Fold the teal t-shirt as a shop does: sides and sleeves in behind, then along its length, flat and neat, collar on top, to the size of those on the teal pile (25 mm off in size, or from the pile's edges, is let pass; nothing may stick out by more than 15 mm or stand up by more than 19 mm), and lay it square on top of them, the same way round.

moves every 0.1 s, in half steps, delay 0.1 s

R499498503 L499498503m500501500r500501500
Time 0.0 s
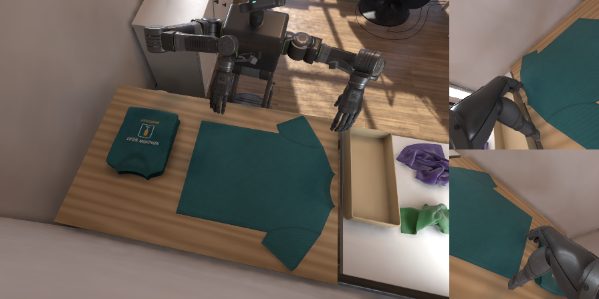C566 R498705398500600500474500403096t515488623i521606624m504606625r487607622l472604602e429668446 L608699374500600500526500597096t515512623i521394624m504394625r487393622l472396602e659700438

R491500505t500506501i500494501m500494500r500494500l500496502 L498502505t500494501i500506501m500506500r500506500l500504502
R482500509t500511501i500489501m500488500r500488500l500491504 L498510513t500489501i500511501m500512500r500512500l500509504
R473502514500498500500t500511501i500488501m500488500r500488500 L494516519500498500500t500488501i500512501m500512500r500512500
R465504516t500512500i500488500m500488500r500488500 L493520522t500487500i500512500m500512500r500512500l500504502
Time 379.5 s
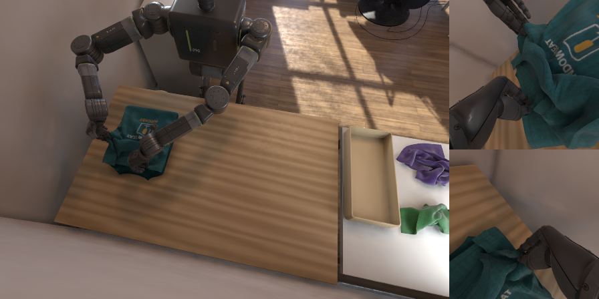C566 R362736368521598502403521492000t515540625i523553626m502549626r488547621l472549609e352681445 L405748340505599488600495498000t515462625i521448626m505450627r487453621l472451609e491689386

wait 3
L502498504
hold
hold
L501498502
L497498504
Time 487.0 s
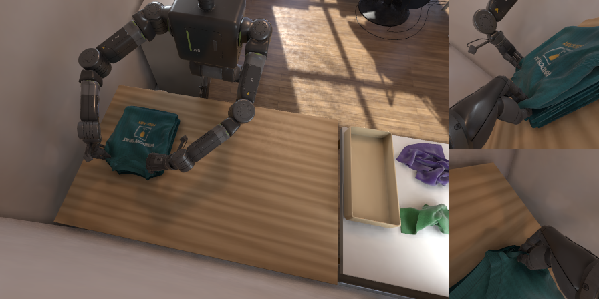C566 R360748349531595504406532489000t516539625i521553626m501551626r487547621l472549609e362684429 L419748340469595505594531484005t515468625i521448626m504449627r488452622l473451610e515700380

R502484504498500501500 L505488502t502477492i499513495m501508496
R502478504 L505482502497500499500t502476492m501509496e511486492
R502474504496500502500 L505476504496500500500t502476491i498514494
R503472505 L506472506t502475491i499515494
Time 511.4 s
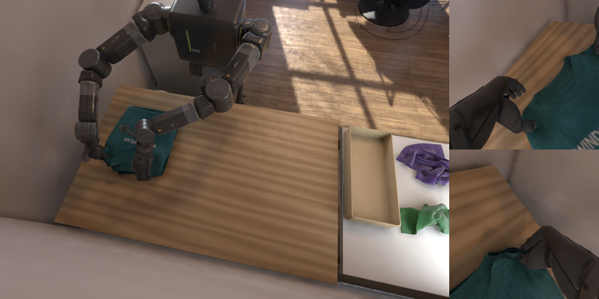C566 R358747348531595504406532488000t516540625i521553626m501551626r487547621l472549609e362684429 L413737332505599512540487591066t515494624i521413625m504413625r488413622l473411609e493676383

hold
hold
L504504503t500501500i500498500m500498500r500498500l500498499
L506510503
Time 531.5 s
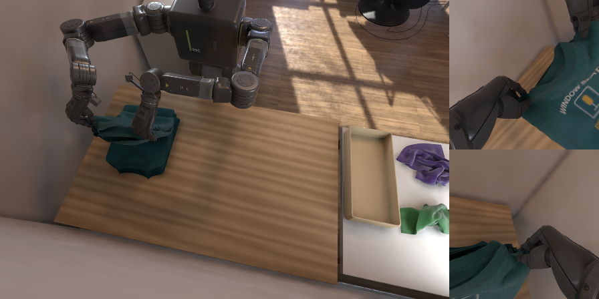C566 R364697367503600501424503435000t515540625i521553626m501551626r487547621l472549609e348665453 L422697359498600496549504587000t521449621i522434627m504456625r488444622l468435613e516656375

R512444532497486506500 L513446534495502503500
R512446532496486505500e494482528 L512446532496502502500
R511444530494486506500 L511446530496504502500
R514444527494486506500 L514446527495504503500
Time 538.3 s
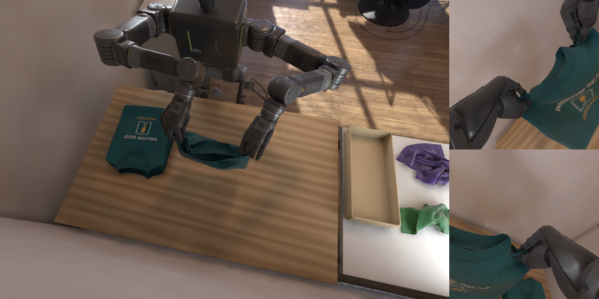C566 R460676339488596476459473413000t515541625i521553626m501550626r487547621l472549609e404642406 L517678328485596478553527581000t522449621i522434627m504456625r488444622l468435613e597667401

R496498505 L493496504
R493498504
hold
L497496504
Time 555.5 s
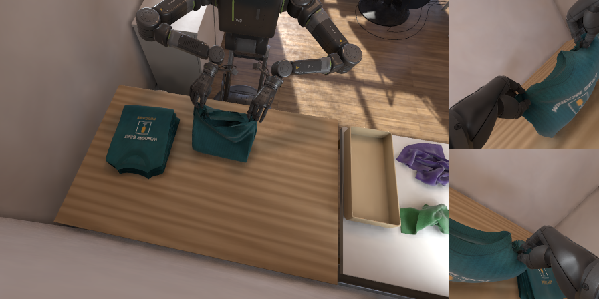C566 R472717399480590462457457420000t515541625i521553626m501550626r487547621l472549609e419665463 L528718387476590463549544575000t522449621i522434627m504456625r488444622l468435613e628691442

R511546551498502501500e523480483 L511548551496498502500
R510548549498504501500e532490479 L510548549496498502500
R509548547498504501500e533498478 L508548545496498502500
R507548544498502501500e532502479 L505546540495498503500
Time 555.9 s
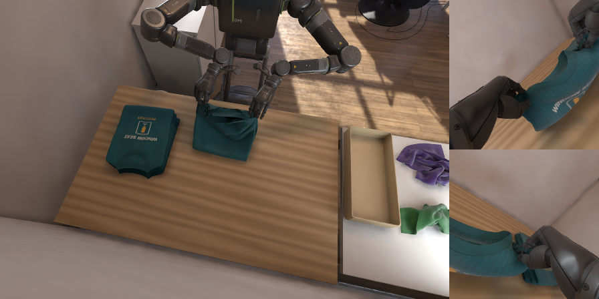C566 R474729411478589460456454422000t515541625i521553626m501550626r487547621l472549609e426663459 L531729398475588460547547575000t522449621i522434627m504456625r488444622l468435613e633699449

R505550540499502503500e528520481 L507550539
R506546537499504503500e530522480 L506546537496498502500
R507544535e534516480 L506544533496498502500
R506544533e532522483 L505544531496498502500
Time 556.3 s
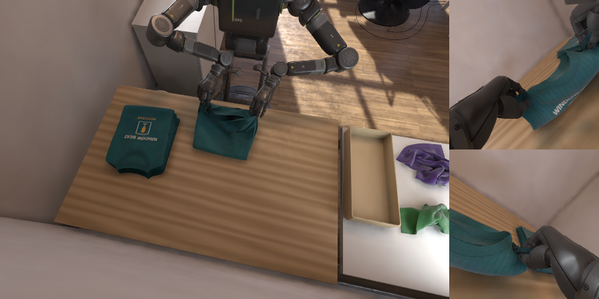C566 R475738418476588460455453424000t515541625i521553626m501550626r487547621l472549609e430666456 L532739405474587457545550574000t522449621i522434627m504456625r488444622l468435613e634704453

R504542529e521528489 L503540528496498502500
R503542528500502500500e527528488 L503540528496498502500
R503540523e531518486 L503540523495498503500
R502538521e526520489 L504538520
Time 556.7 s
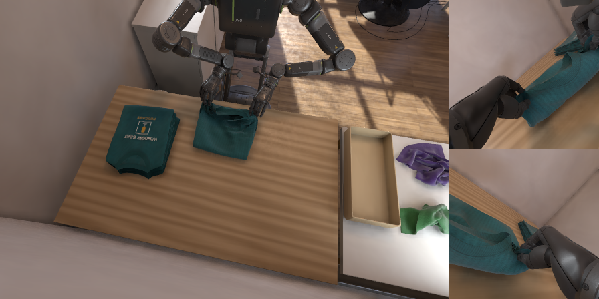C566 R477748424476588460455453424000t515541625i521553626m501550626r487547621l472549609e436671452 L533748411473585455543553573000t522449621i522434627m504456625r488444622l468435613e635710458

R501534520 L503534519496498502500
R503534519 L500532518
R501530515 L499530516498498501500
R500528513500502500500 L500528513498498501500i499515496
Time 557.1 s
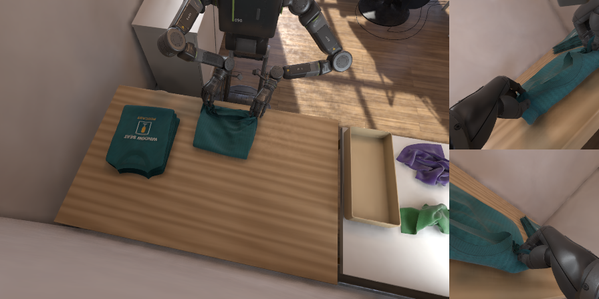C566 R478756428476588460455453424000t515541625i521553626m501550626r487547621l472549609e441678451 L534756414473583452541555573000t522449621i522434627m504456625r488444622l468435613e635716464

R500516509 L500516509
hold
L500500500
R498500501 L500500500
hold
Rt505537480i497475488 Lt493514504i499510499m500488501r500499500l504506496
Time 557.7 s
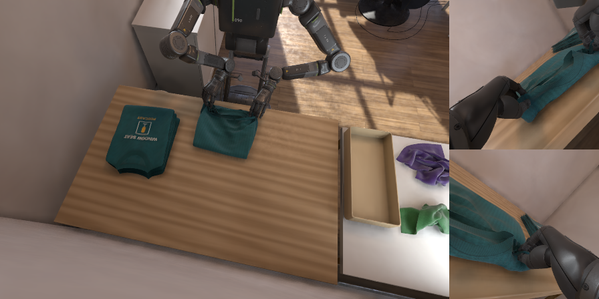C566 R478759429475588460454453425000t515541625i521553626m501550626r487547621l472549609e442681450 L534759415472583452541556573000t522450621i522434627m504456625r488444622l468435613e635717465

R498500501502500499500t503524489i499487495m503497497r499508502l498507501 Lt491523504i499506498m500480500r500494500l504501497
R498500501504500498500t500496498i500508500m502515500r499520502l497519502 L498498501503500496500t490531503i498499498m500473500r500489500l502494498
R498498501505500497500t499476500i499524499m501527501r499530501l499527501 Lt492533499i499488498m500473498r500484500l501489500
R497498504505500497500t499471500i498524499m501527500r500520499l502525499 L498498501504500498500t496532496i499480498m500478498r500483500l499484500
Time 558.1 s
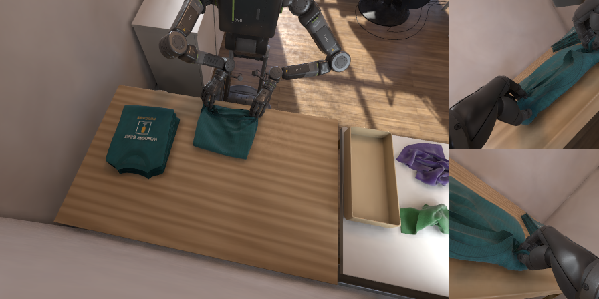C566 R478759429476589462453455424012t516536624i522561627m503564626r486566623l469566611e441680451 L534759416474584453541554573033t512480625i521435625m504429624r488433622l472432610e635717464

R497498504504500498500t499471499i498519498m501516499r502509498 L499498503505500497500t499521497i500485500m500490501r500487500l501488499
R499498503504500498500t500481498i499508499r501506499 L500498504505498497500t503500500i500492501m500499502l500491499
R500498504504502498500t500488498i500502500m500500499l501502499 L500498504504498498500t504487502i500507500r500502500l501501499
R498500505504502495500t500496500i501499500r500503500l501500499 L498498505504500498500t504471500i500516498m500506500r500505500l500504500
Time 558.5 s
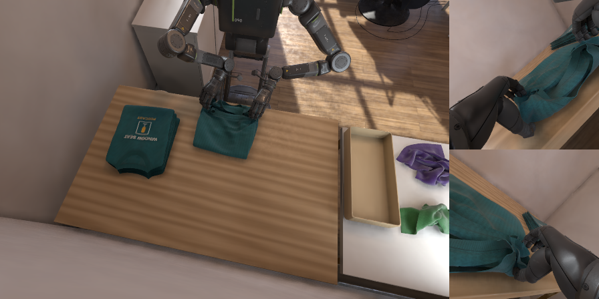C566 R478759429477591465453458422057t515508623i520580625m504580625r487577622l472581610e440679451 L534759416475586455542551575061t513495623i520420625m504419625r488420622l472419609e634716464

R498500505t500512501i500495500m500497500r500496500l500495500 L498496505504500498500t502500501i501499500m500501500r500499500l500498500
R498498505504500498500t501527499i500489499m500494499 L499498507505500497500t501502500
R501498506505500497500t502538493i500484497m500491498 L501498506t500495499i500503500m500504500r500501500l500501500
R501498506t502528493i500486497m500491498r500496500l500496500 L501498506504500498500t501478496i500514498m500507499r500509500l500509500
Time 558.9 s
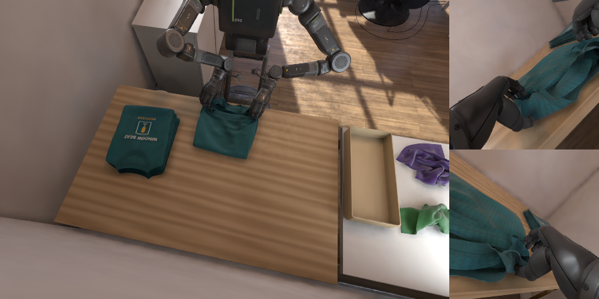C566 R478759431479592468451461422036t515523623i521572625m504575625r487575622l472577609e439679451 L534759417477588458542548577049t515486624i521423625m504421625r488421622l472419609e634716463

R499498507504500498500t501510498i500492499m500493500r500492500l500492500 L501498506505498497500t500502500i500496500m500499500r500499500l500499500
R498500510505500497500t499496503i500498501m500495501r500491500l500491500 L499498507505498497500i500489501
R500500509505502497500t499492504r500491500l500492500 L500498509504500498500
R500498509503502496500t499493503i500500501m500497500r500493500l500494500 L500498509505500497500
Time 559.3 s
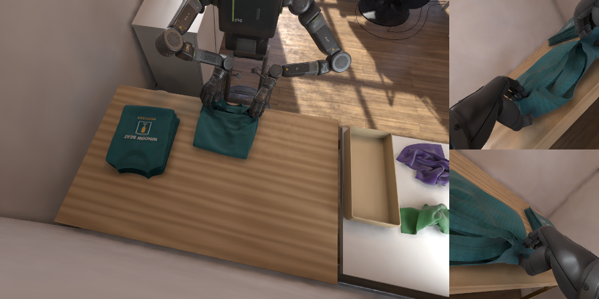C566 R478759432481594471450465420012t516538621i521562624m504567624r487567622l472568610e438678452 L535759419478589461542545579046t515483624i521422625m504422625r488422622l472419609e634716463

R499498512504500495500t500495502r500495500l500495500 L502500512504498495500
R499500514507500496500t500496502m500498501r500497500 L501500515505498497500
R499500519505502497500t500497501r500498500l501497500 L504500520507500496500
R501500522505502497500r500498500 L505498522507500496500e503492496
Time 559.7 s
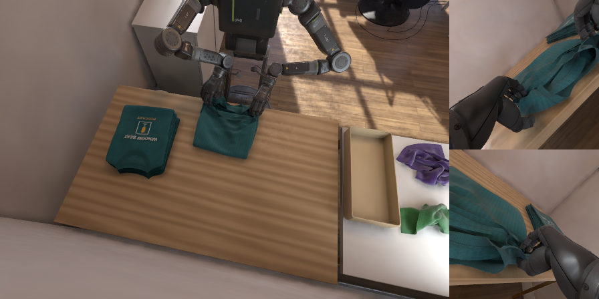C566 R478759435483595475449470420017t516531624i521562624m504564625r487560622l472563610e437678452 L536759421481591464543541581050t515486624i521421625m504421625r488421622l472419609e634716463

R501500522507502496500i500500501m500498500r500498500l500497500 L504498525505498497500
R501500522506500494500t500499500 L504498525505498497500
R501498522506500494500r500499500 L504500525507500496500
R502498521505502497500i500499500r500498500 L503498523507500496500
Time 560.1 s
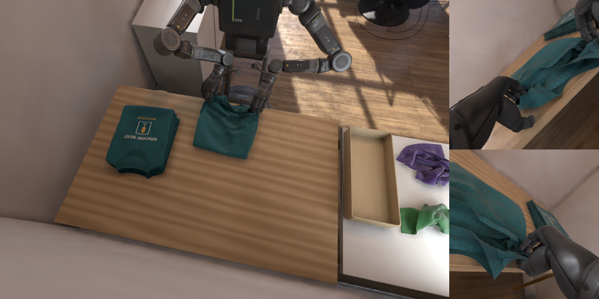C566 R479759440486597479447475419018t515530624i521562625m504563625r487558622l472560610e435678453 L537759427483593468543536583050t515486624i521421625m504421625r488420622l472419609e635715463

R504498520505500497500 L502498521507500496500
R503498519507500496500 L504496520507500496500
R500494518506500494500 L502494521507500496500
R502494517506500494500 L501494520506500494500
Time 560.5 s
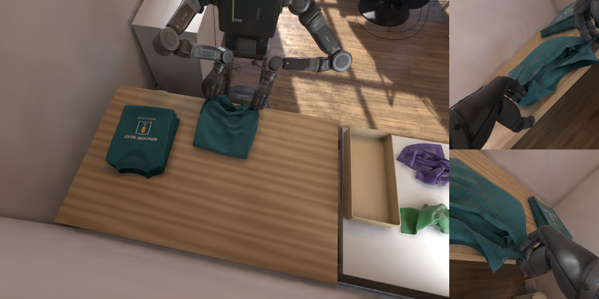C566 R480759444489598484446480418018t515530624i521562625m504562625r487557622l472559609e434679454 L538759431486595473544530585050t515486624i521421625m504421625r488420622l472419609e635715463

R501496511 L500496513
Rl500499500
hold
hold
L498498501
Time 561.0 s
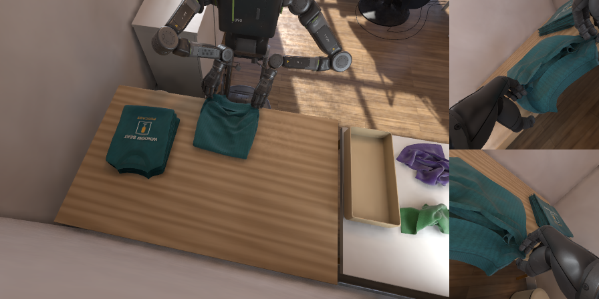C566 R480759446490598486446483418017t515530624i521562625m504562625r487557622l472558609e433678454 L539759434488596475545527585050t515486624i521421625m504421625r488420622l472419609e635715463

R498500501
hold
R498500501
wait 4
R500500500
R499496498 L498494501
R499488498 L497488499502502499500
R499482498500498500500 L497482499
R501480497 L498480496502504499500
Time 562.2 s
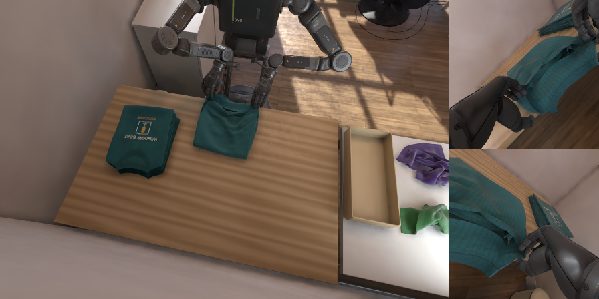C566 R480757446490599486446483418017t515530624i521562625m504562625r487557622l472558609e433677454 L538757434488596476545527585050t515486624i521421625m504421625r488420622l472419609e635714462

R502480495t500496501i500507500m500506500r501508499l500512500 L498480496504506498500
R502482492500498500500t500490501i500512500m500512500r500513499l501516500 L497480495504506498500
R502486487t500485500i500516500m500515500r500517500l500519500 L495484491504504498500
R503488485502498499500m500511500l501513500 L493488486504504498500
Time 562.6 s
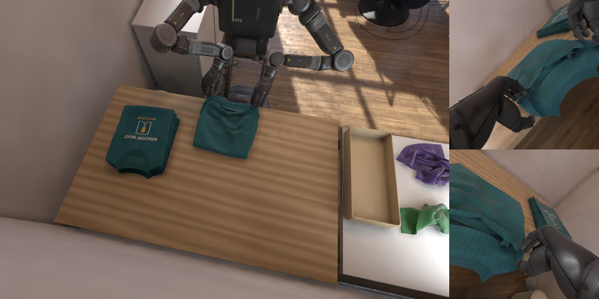C566 R480754444490598486447483417027t515526625i521568625m504568625r488563621l472568610e432674454 L538754433488597479548525584050t515486624i521421625m504421625r488420622l472419609e635712461

R503490480504498498500m500506500r500511500l500508499 L490492481505506497500e495482478
R505492475504498498500i500502500 L489492474507506496500
R506492469504498498500 L489492470507506496500
R506494469504496498500 L488494468507508496500
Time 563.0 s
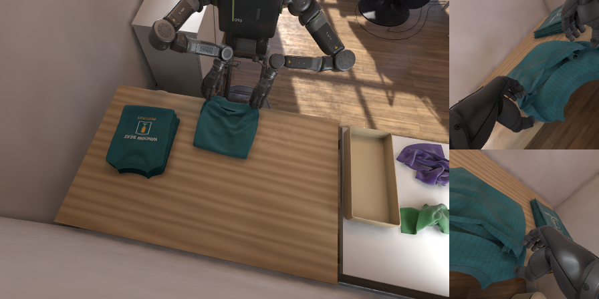C566 R482752440491599487448485416050t515514624i521579625m504579625r488578621l472581609e431671455 L536752429489598483552520583050t515486624i521421625m504421625r488420622l472419609e634709456

R506496472503496496500 L490494472506506494500
R503496476 L492496477504506495500
R501500484504498498500 L494500485504506495500
R499506489504498498500 L496504488505506497500
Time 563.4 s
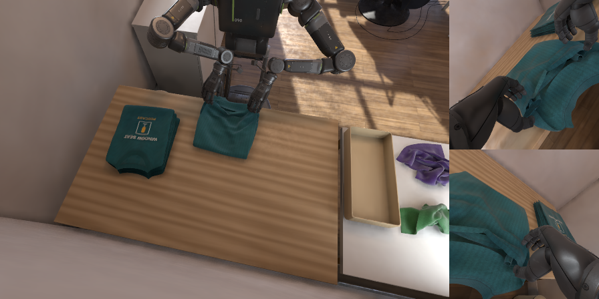C566 R483752434494599489450488414050t515514624i521579625m504579625r488580621l472582609e431668455 L534751423492599488557515581050t515486624i521421625m504421625r488420622l472419609e632706452

R496512493 L496510493505506497500
R496518493504498498500 L497516495504504495500
R497520495 L498520496504504495500
R496522497504500498500 L498522496505504497500
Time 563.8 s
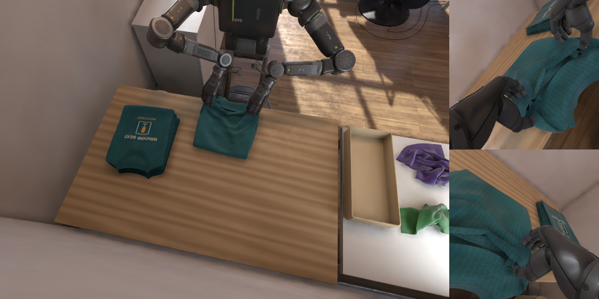C566 R483754431495600492451491413050t515514624i521579625m504579625r488580621l472582609e430669456 L534754421494600492560510579050t515486624i521421625m504421625r488420622l472419609e631705450

R499520498 L499522498504504498500
R500518500501500497500 L498520501503504496500
R501514502 L499512503
R498506501 L500504500
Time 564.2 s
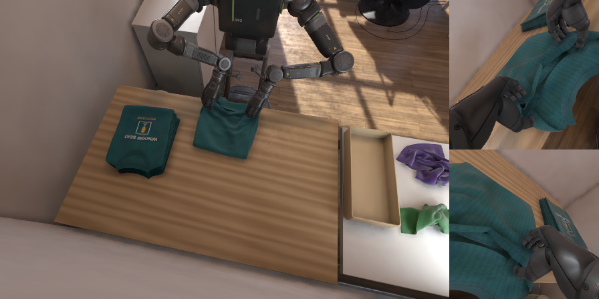C566 R483759431496600494451493413050t515514624i521579625m504579625r488580621l472582609e430672456 L534759420496600495563506577050t515486624i521421625m504421625r488420622l472419609e630706450

hold
hold
L499498503
hold
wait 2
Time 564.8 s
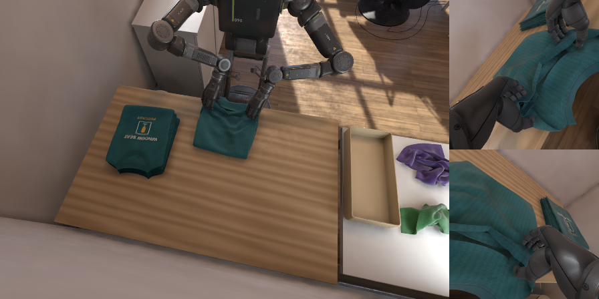C566 R482760431497600494451493413050t515514624i521579625m504579625r488580621l472582609e430672456 L534760420497600496563505577050t515486624i521421625m504421625r488420622l472419609e629707450

L499500503
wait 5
R498498501t500506500i500495500m500495500r500495500l500493500 L497498499t500494500i500505500m500504500r500505500l500504500
R497498499
R496498497i500495500m500495500r500495500l500494500 L496496497i500505500m500504500r500506500l500504500
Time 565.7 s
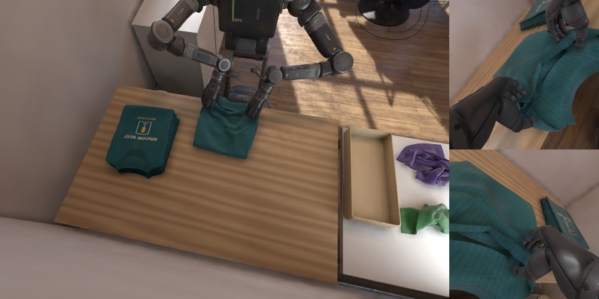C566 R482760431497600494451493413045t515517624i521577625m504577625r488577621l472578609e429672456 L534760420497600496563505577045t515483624i521423625m504423625r488423622l472421609e629707450

R496500497t500504500i500495500m500495500r500495500l500494500 Lt500496500i500505500m500504500r500506500l500504500
Ri500495500m500495500r500495500l500494500 L497496499i500505500m500504500r500506500l500504500
R499498498t500503500i500495500m500495500r500495500l500494500 L497498499t500497500i500505500m500504500r500506500l500504500
R499498498t500503500i500495500m500495500r500496500l500495500 L496498497t500497500i500505500m500504500r500506500l500505500
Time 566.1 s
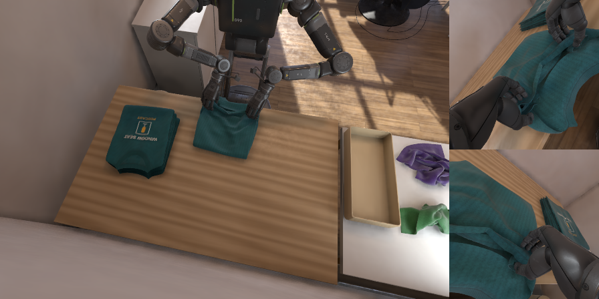C566 R482760430497600494451493413035t515521624i521571625m504571625r488572621l472571609e429672456 L533760419497600496563505577036t515479624i521429625m504427625r488429622l472425609e629707450

R496498497t500503500i500495500m500495500r500496500l500495500 Lt500497500i500505500m500504500r500506500l500505500
R496498497t500504500i500495500m500495500r500496500l500495500 L497496499t500496500i500505500m500504500r500506499l500505500
Ri500495500m500495500r500496500l500495500 L497498499i500505500m500504500r500506499l500505500
R497498499t499504500i500495500m500495500r500496500l500495500 L496498497t499496500i500505500m500504500r500506500l500506500
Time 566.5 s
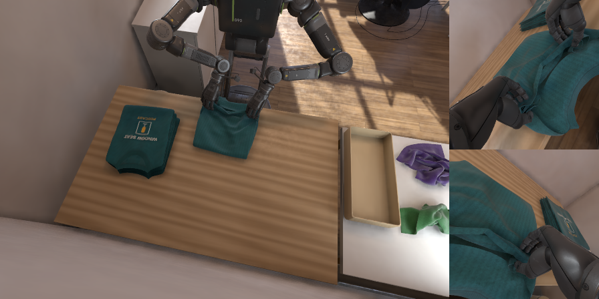C566 R481760429496600494451493413026t516524624i521565625m504566625r488567621l472565609e429672456 L533759419497600496563505577027t516475624i521435625m504432625r488436622l472431609e628707449

R497498499t499504500i500495500m500494500r500496500l501495500 Lt499496500i500505500m500504500l501506500
R496498497t500504500i500494500m500494500r500496500l501495500 L497498499t500496500i500505500m500504500r500505500l501506500
R498498496t500504500i500494500m500494500r500496500l500495500 L497498499t500496500i500505500m500504500r500506500l500506500
Rt500505500i500494499m500494499r500496500l500496500 L496498497t500496500i500505500m500504500r500506500l500506500
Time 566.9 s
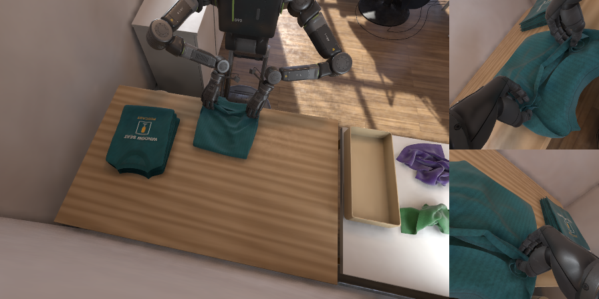C566 R481760428497600494451493413015t515529624i521559626m504559626r488562621l473558609e429672456 L532759418497600496563505577017t515471624i521441625m504437625r488443622l473438609e628707449

R497498499t500505500i500494499m500494499r500495500l500496500 L496498497t500496500i500505500m500504500r500506500l500506500
R497498499t500505500i500495500m500494500r500495500l500495500 L497498499t500496500i500506500m500504500r500506500l500506500
R496498497t500505500i500496500m500495500r500495500l500495500 L497498499t500495500i500506499m500504500r500505499l500506500
Rt500506500i500495499m500494500r500495500l500496500 Lt500495500i500506499m500504500l500505500e499492494
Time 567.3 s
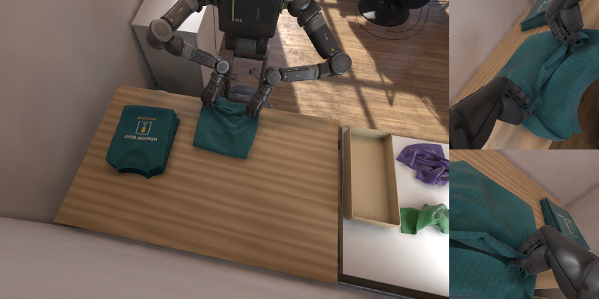C566 R481760427497600494451493413004t515533625i521552626m504552626r488555621l472552609e428672457 L531759417497600496563505577006t515466624i521448626m504443625r487451622l472447610e627707448

Rt500507499i500495498r500495500 Lt500495500i500505499m500505500
Rt500508500r500495500 Lt500494500m499505500r500501500
Rt501517495i499491497m501494497r500495500 Lt500493500m499505500
Rt503530487i498484493m501489494r500497500 Lm500505500
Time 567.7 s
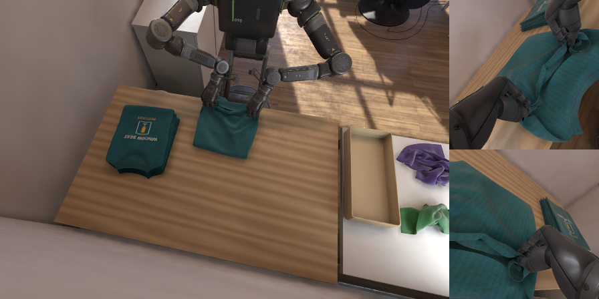C566 R480760427497600494451493413001t515535626i521551626m503550627r487549622l472549609e428671457 L531759417497600496563505577000t515463625i521451625m504448625r487453621l472451610e627706448

Rt505541479i497477489m502486492 Lt501494498m500501499
Ri497477489 L499498503t502480493i499509496m501504497
Lt504467485i498516492m501508495
Lt506459479i497520490m501511495
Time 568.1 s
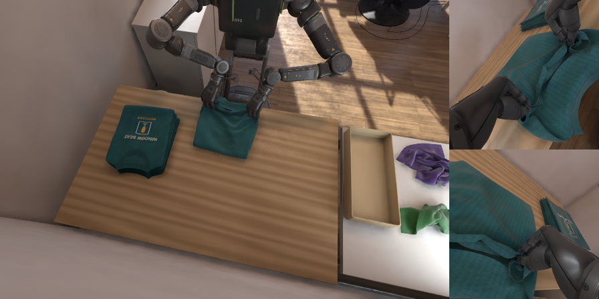C566 R480760427497600494451493413000t515536626i521550626m502550627r487547622l472549609e428671457 L531759417497600496563505577000t514462625i521452625m504449625r487453622l472451610e627706448

Rt505541479i497478489
Li497521489
hold
hold
R500498504
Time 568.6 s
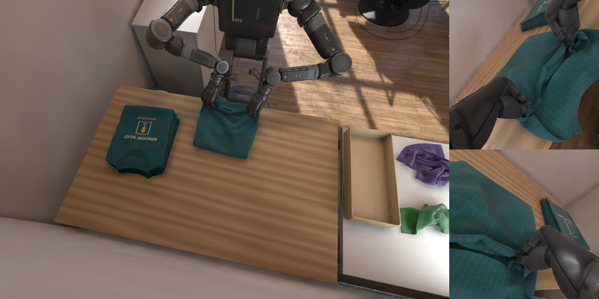C566 R481760427497600494451493413000t515536625i521550625m502550627r487547622l472549609e428671457 L531759417497600496563505577000t515458625i522451625m503450626r487453622l472451610e627706448

hold
hold
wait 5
R500490500 L500490500
R500482500 L500482500
